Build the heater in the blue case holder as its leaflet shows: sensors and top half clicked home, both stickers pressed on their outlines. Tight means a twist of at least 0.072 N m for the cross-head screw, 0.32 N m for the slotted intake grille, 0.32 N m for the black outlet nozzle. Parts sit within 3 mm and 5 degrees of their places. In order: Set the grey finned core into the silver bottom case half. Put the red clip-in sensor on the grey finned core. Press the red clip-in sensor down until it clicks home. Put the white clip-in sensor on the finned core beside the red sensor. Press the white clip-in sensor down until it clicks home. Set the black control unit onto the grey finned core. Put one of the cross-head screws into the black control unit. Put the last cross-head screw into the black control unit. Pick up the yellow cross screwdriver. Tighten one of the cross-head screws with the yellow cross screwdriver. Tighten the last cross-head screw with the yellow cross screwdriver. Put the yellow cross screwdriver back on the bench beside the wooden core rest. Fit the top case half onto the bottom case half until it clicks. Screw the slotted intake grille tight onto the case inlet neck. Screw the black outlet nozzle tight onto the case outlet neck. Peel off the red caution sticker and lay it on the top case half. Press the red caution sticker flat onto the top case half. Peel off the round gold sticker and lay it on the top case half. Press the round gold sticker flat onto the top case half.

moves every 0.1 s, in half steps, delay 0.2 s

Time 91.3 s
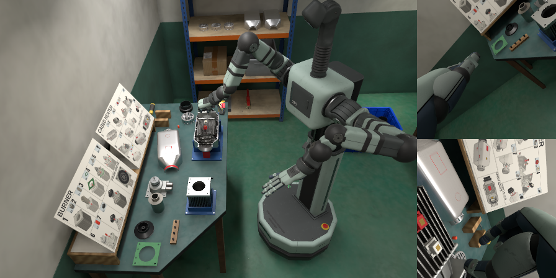C543 R477759579498591541400495505018t512518605i512560606m505537562r491534555e529653560 L552729418500600501598500520025t546413563i522379581m504371585r485378582e641683418

R502536616487502500500t500489500i500511500
R505534613487502500500t500489500i500511500
R504532612487502500500t500491500
R503532610487502500500
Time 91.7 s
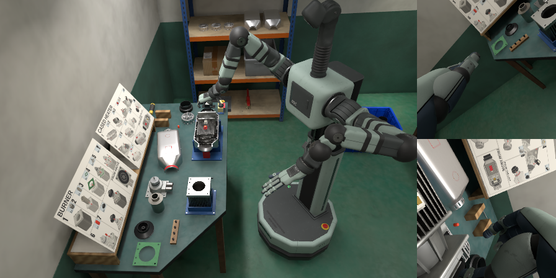C543 R476767601499595533400496507038t512505605i513575606m505537562r491534555e522655584 L552729419500600501598500520025t546413563i522379581m504371585r485378582e641683418

R503534610487502500500
R503534610487502500500
R504534612487502500500
R503534610487502500500e517548589
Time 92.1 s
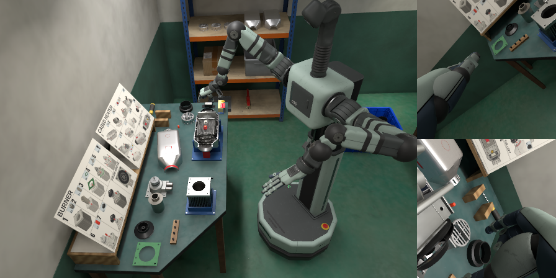C543 R477774624500597523400497510048t512498605i512580606m505537562r491534555e523662609 L552729419500600501598500520025t546413563i522379581m504371585r485378582e641683418

R504534609487502500500
R504534609486502501500
R504540604486502501500
R504550599487504500500
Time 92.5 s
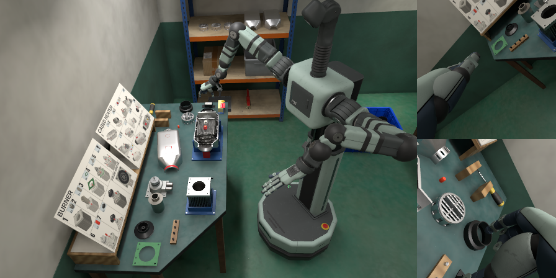C543 R477782648500599513401499511048t512498605i512580606m505537562r491534555e527673626 L552729419500600501598500520025t546413563i522379581m504371585r485378582e641683418

R503564587488504502500
R503574572488502502500
R504574550493502501500
R502564532496502501500
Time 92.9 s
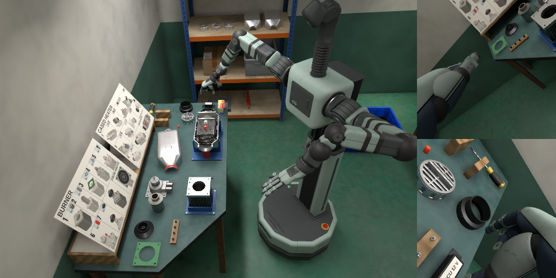C543 R478795667500600503401500513048t512498605i512580606m505537562r491534555e532693640 L552729419500600501598500520025t546413563i522379581m504371585r485378582e641683418

R501536514
R504508505
hold
hold
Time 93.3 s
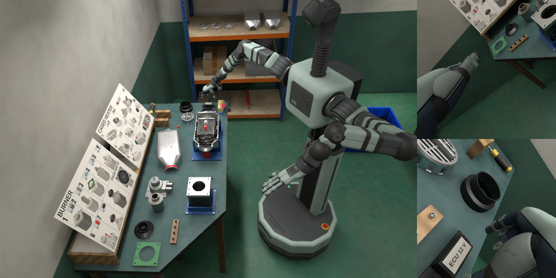C543 R478806673500600499401500514048t512498605i512580606m505537562r491534555e538704645 L552728419500600501598500520025t546413563i522379581m504371585r485378582e641683418

R502498499
hold
R502508499
R502522496
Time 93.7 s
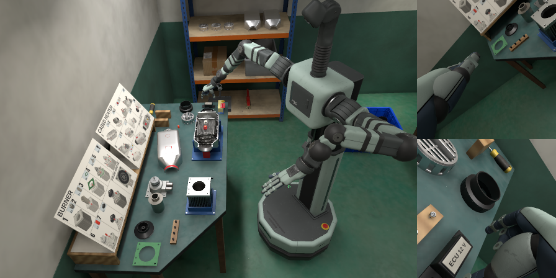C543 R478806673500600500401500514048t512498605i512580606m505537562r491534555e538704645 L552729419500600501598499520025t546413563i522379581m504371585r485378582e641683418

R503534495
R502540496
R502536496
R502528496
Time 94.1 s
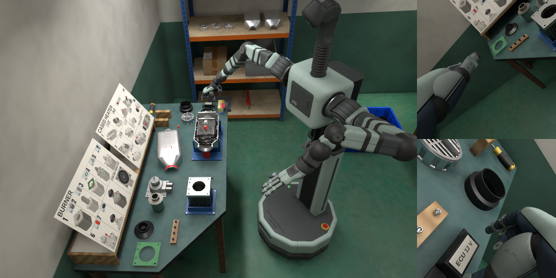C543 R478811672500600500401500514048t512498605i512580606m505537562r491534555e545713648 L552729419500600501598499520025t546413563i522379581m504371585r485378582e641683418

R502516496
hold
R502498499502502499500
hold
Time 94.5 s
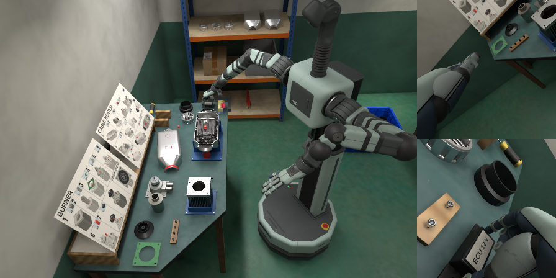C543 R477817672500600500401500514048t512498605i512580606m505537562r491534555e548720648 L552729419500600501598500520025t546413563i522379581m504371585r485378582e641683418

hold
hold
hold
hold
R503496498
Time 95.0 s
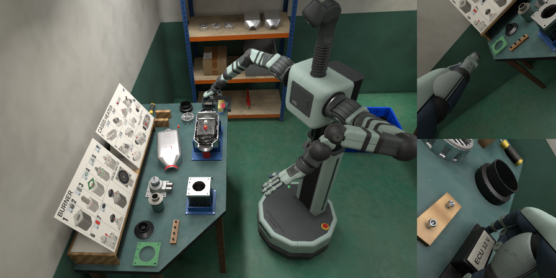C543 R477817672501600500401501515048t512498605i512580606m505537562r491534555e547719648 L552729419500600501598499520025t546413563i522379581m504371585r485378582e641683418

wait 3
Rt500502500i500498500
Rt500503500i500496500
Rt500503500
Rt500503500i500497500
Rt500503500i500497500
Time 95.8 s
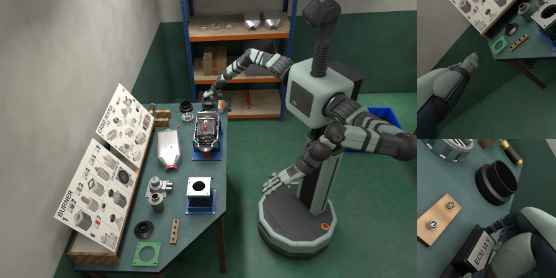C543 R478817672501600500401500515043t513501605i513576606m505537562r491534555e547719648 L552729419500600501598500520025t546413563i522379581m504371585r485378582e641683418

Ri500497500
Rt500502500i500497500
Rt500502500i500497500
Rt500502500i500497500
Rt500502500i500497500
Rt500502500i500496500
Rt500502500i500501500
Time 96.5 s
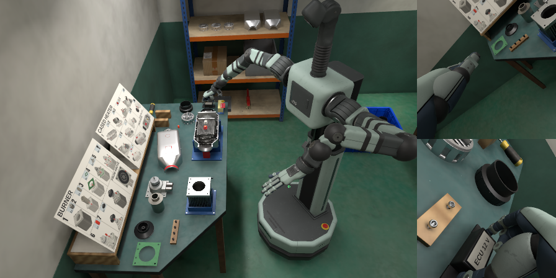C543 R478817672501600500401501515036t512505605i513571606m505537562r491534555e547719648 L552729419500600501598499520025t546413563i522379581m504371585r485378582e641683418

Rt500498500i500501500
Rt500503500i500496500
Rt501507500i501491500m500500497r500500498
Rt501510500i501489499
Rr500500498
Rt500512499i500489499m500500497r500500498
Rr500500498
Ri501489499m500500497r500500498
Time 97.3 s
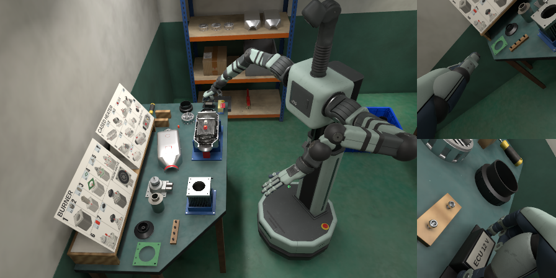C543 R478817672501600500401501515034t513506605i513568606m505537559r491534553e547719648 L552729419500600501598499520025t546413563i522379581m504371585r485378582e641683418

Rr500500498
R501478502501500502500m500500498r500500498
R500448503
R499422496501496502500m500500498r500501498e417394463 Le500500500
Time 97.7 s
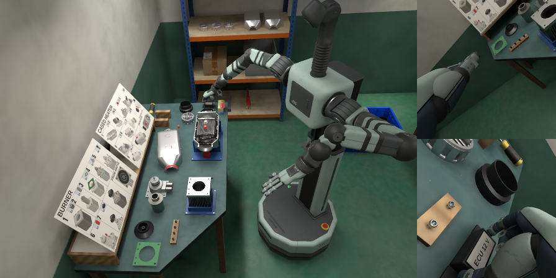C543 R478816672500600500401500515033t513507605i513569606m505537556r491534550e547716648 L552729419500600501598499520025t546413563i522379581m504371585r485378582e641683418

R502406486497496500500e411394443
R499394480497498500500
R501398466498498501500m500501499r500501499
R506412447498496501500
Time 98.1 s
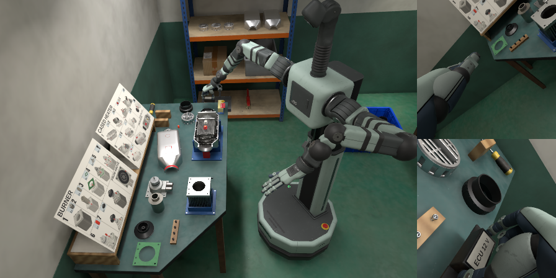C543 R477800671500600500401500513033t512507605i513569606m505537554r491535548e530694638 L552729419501600501598499520025t546413563i522379581m504371585r485378582e641683418

R506432424
R504448405500496500500
R501456395
R501460392499496498500
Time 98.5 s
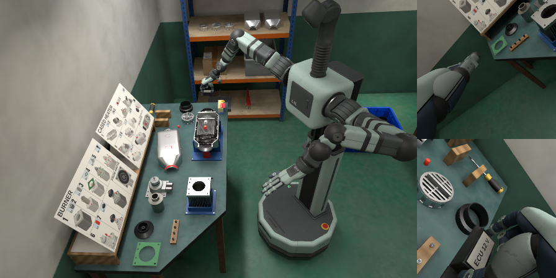C543 R478783657500600500401500511034t512507605i513569606m505538553r491536548e525676626 L552728419500600500598500520025t546413563i522379581m504371585r485378582e641683418

R502462393499496498500
R502460393
R502460393500496500500
R504462395e506454434
